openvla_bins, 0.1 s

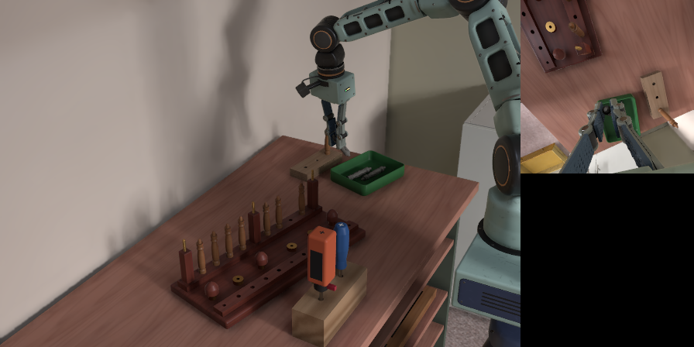R 191 -86 1725, 13 83 55, -68 -33 66, 14. Base. Camera 938, -4 -88 -48

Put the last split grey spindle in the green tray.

140 128 144 139 134 118 13 128 128 128
